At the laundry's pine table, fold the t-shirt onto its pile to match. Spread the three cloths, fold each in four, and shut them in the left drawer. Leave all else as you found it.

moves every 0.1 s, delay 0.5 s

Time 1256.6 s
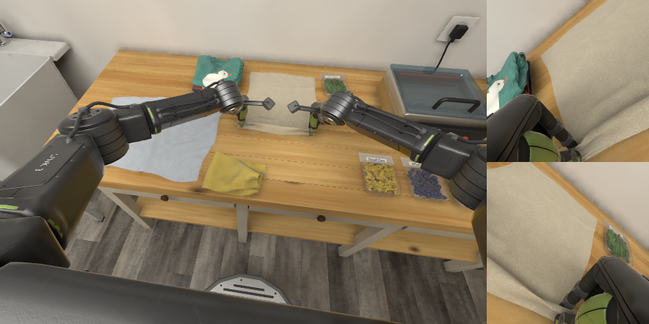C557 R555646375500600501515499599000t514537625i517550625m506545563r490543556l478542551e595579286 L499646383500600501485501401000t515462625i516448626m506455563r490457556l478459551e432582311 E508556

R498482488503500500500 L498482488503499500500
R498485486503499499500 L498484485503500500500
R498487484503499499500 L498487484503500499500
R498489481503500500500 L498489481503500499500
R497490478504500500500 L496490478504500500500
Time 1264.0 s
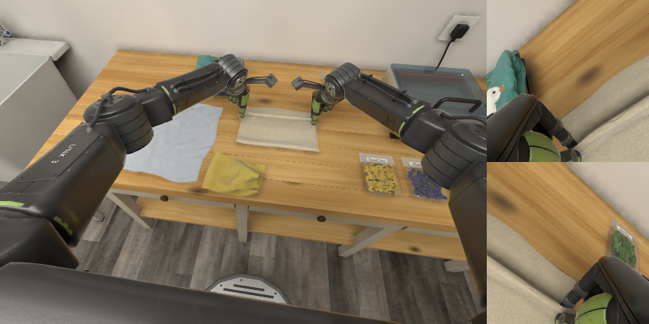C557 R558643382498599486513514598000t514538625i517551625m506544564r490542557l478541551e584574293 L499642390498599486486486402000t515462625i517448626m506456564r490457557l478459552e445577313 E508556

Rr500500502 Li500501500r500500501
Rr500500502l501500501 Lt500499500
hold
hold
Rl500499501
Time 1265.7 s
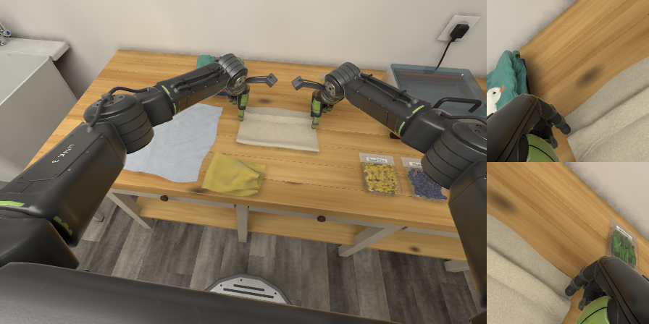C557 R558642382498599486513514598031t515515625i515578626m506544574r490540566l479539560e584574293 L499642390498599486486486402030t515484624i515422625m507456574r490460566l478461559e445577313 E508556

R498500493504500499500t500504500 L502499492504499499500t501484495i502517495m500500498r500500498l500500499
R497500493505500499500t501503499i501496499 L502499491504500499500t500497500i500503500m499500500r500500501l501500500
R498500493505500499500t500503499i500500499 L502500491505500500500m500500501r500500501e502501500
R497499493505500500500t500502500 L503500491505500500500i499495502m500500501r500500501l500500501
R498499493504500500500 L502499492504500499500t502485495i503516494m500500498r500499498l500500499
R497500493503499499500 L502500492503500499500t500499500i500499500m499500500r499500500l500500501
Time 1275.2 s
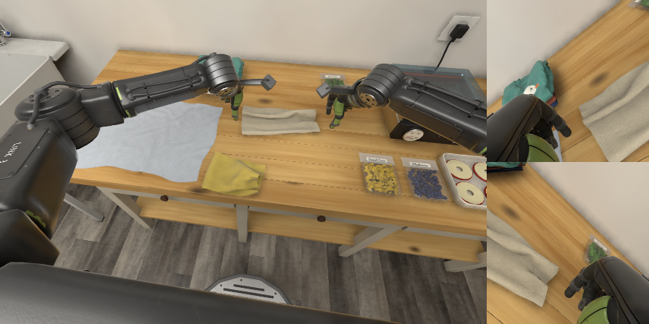C557 R563626368500600501498499600024t515521624i515575625m506544574r490540566l478539560e609567278 L495625375500600501489501401023t515480624i515427625m507457574r490460566l479461559e423573311 E508556

R497508503500486500500l500500501 L505509496500498500500
R496508503501486501500l500500501 L504509497500498500500i500498500e513503502
R496509502500485501500 L503509497500498500500
R497510500500485500500l500500499 L503508498
R497509500500485500500 L502510497500498500500
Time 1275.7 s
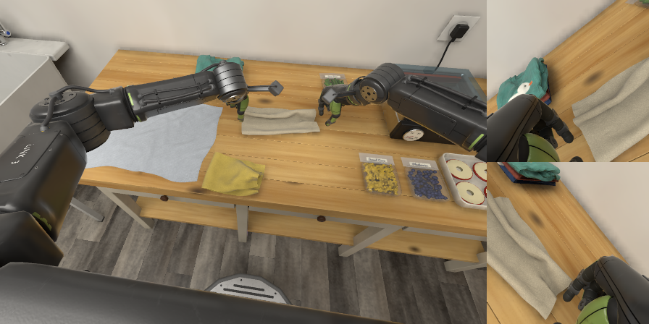C557 R561630373500600500469500595011t516528623i516564624m506543573r490540565l479539559e605568282 L499629374500600501493501400013t515473624i515434625m507457574r490460566l479461559e427575312 E508556

R499509499500486500500 L501510498
R498509498501486500500 L500511498500498500500
R499510496501491499500 L500511498
R499510497 L500511498
R500511497 L499512498
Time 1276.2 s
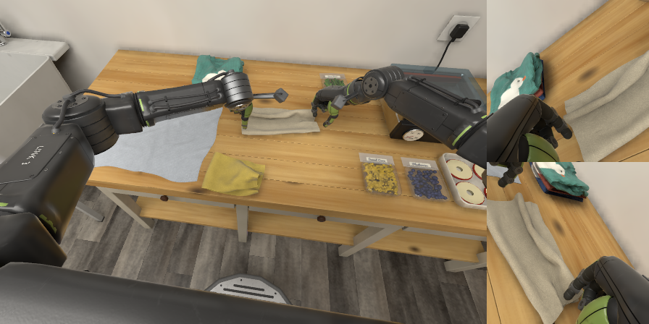C557 R560635375499600500445499583020t515522624i515571626m506543575r490540567l478539560e601573284 L502634373500600501496501400018t515476625i515430625m507457575r490460566l479461560e430577312 E508556

R499512497 L499513498
R499511497500500500500 L499512498
R499510497 L499510498
R499506497 L499507498
R499503497 L500505498
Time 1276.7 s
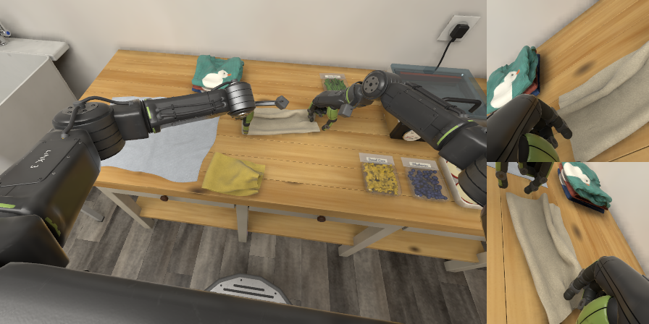C557 R559640375499600501432499574020t515522624i515571626m506543575r490540567l478539559e597576285 L502640373500600501499501400018t515476625i515430625m507457575r490460566l479461560e431580311 E508556

hold
hold
hold
R499501497t500505500i500495500 Lt500494500i500504500
hold
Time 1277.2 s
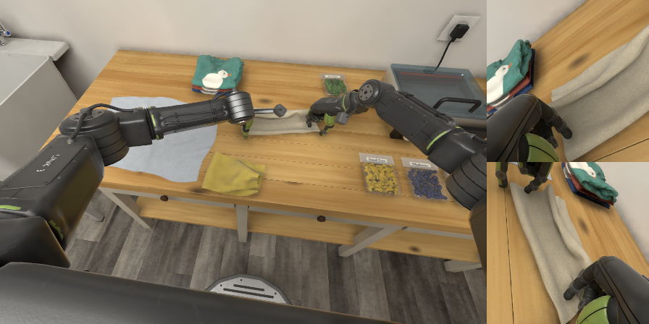C557 R559646375499600500432499574020t515522624i515571625m506543575r490540567l478539559e595580285 L502646373500600500499500400018t515476625i515430625m507457575r490460566l479461560e432583310 E508556

Rt500505500i500495500 Lt500494500i500504500
Rt500504500i500494500 Lt500495500i500505500
Rt500504500i500494500 Lt500495500i500505500
Rt500504500i500494500 Lt500495500i501505500
Rt500504500i501493500 Lt500495500i501506500
Rt500504500i501493499 Lt500495500i501506500
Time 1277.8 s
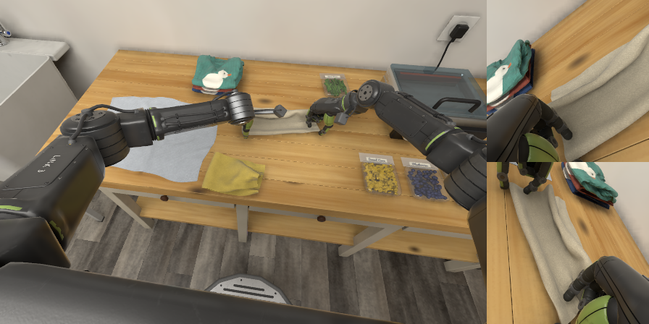C557 R559646376499600501432499574016t515526624i515569626m506543574r490540567l478539559e595580286 L502646373500600501499501400013t515472625i515432625m507457575r490460566l479461560e433583310 E508556

Rt500504500i501492499 L499502498t499495500i500506500
Rt500504500i501493500 Lt499494500i500506500
Rt500504500 Lt500494500i501506500
Rt500504500i501492499 Lt500493499i501507499
Rt500505500i501491498 Lt500493499
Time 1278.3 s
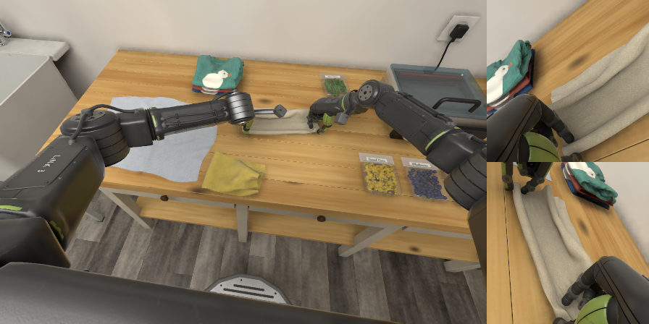C557 R559646376499600501432498574006t515532624i515562626m506543574r490540567l478539559e595580286 L502646373500600501499501400003t515465625i516438626m507457575r490460566l479461560e433583310 E508556

Rt500505500i501491498 Lt501492497i502510497m500500499r500500499l500500499
Rt500506500i501497499 Lt501485494i503517494m500500497r500500497l501500497
Lt502477492i504524491
Rt500509497i501490497m500500499r500500499 Lm500500497r500500497l501499497
Rt501516494i502483494m500500497r500500497l501500497 Lm500500497r500500497l501500497
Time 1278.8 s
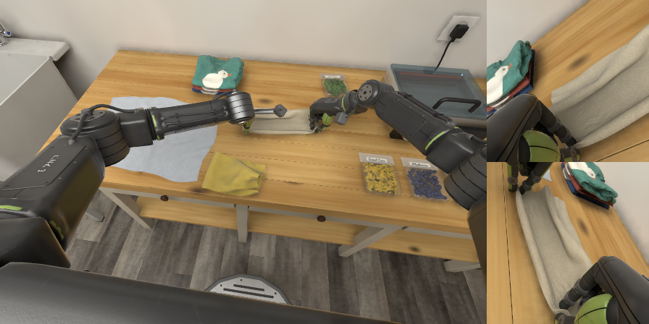C557 R559646376499600501432499574000t515537625i516556627m506543574r490540567l478539559e595580286 L502646373500600501499501400000t515459626i516443627m507457575r490460566l479461560e433583310 E508556

Rt502521491i504478491 Lt502476491i504524490m500500497l500500498
Rt502521492m500500497r500500497 Lm500500497r500500497l500500498
Rm500500497r500500497l501500498 Lm500500497l500500498
Rm500500497r500500497l501500498 Li503524490m500500497r499500497l500499498
Rm500500497r500500497l500500498 Lm500500497l500499498
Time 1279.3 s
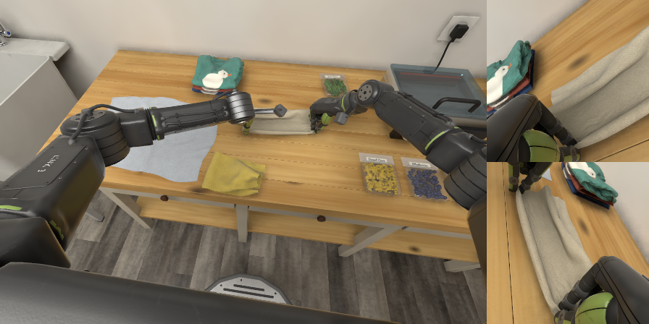C557 R559646376499600501432499574000t515539626i516553626m506543574r490540566l478539559e595580286 L502646373500600501499501400000t515459626i516445627m507457571r491460563l479461557e433583311 E508556

Rm500500497r500500497l500500498 Lm500500497r500499498
Rm500500497l500500498 Lm500499498l500499499
Rm500500497r500501497l500501498 Lr500499499l500499499
Rm500500497 Lm500499499r499499499l500499499
Rm500501498l500501499 Lr499499499
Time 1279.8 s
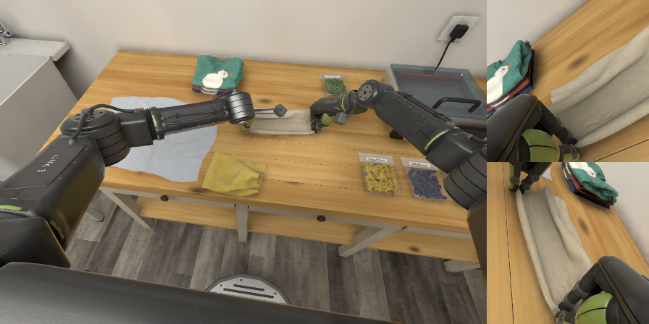C557 R559646376499600501432499574000t515539625i516553626m506544569r490540561l479539555e595580286 L502646373500600501499501400000t516458626i517444627m507457566r490460558l479460553e433583311 E508556

Rr499501499l500501499 Lr500498499
Rm500501499
Rr499501499l500501499
Rr500502499
hold
